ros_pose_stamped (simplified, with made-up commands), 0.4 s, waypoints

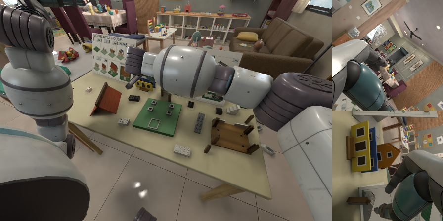R 688 374 106, 55 -33 -77, 57 82 6, 14, tips 22 34 153, 23 82 154, 8 55 93. L 507 662 438, 96 27 4, 27 -95 -17, 119, tips 21 13 152, 30 -130 154, 6 -130 154. Base. Head 34 48. Camera 247 44 456, 56 37 -74, 56 -83 0
right_pose: {position: {x: 0.6876, y: 0.3736, z: 0.1057}, orientation: {x: 0.292, y: 0.894, z: -0.076, w: 0.333}}
right_gripper: {position: 0.0138}
right_thumb: {thumb_x: 0.0215, thumb_y: 0.0339, thumb_z: 0.1533}
right_index: {index_x: 0.0234, index_y: 0.0817, index_z: 0.1545}
right_middle: {middle_x: 0.0084, middle_y: 0.0545, middle_z: 0.0933}
left_pose: {position: {x: 0.5066, y: 0.6617, z: 0.4378}, orientation: {x: -0.693, y: -0.034, z: -0.702, w: 0.161}}
left_gripper: {position: 0.1190}
left_thumb: {thumb_x: 0.0213, thumb_y: 0.0135, thumb_z: 0.1519}
left_index: {index_x: 0.0299, index_y: -0.1296, index_z: 0.1536}
left_middle: {middle_x: 0.0058, middle_y: -0.1301, middle_z: 0.1545}
base: {forward: 0.0000, left: 0.0000, turn_left: 0.000}
head: {pan: 0.589, tilt: 0.831}

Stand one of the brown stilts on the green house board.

right_pose: {position: {x: 0.6867, y: 0.3697, z: 0.0723}, orientation: {x: 0.296, y: 0.893, z: -0.080, w: 0.329}}
right_gripper: {position: 0.0142}
right_thumb: {thumb_x: 0.0216, thumb_y: 0.0333, thumb_z: 0.1533}
right_index: {index_x: 0.0233, index_y: 0.0821, index_z: 0.1545}
right_middle: {middle_x: 0.0083, middle_y: 0.0542, middle_z: 0.0937}
left_pose: {position: {x: 0.5063, y: 0.6617, z: 0.4380}, orientation: {x: -0.693, y: -0.034, z: -0.702, w: 0.160}}
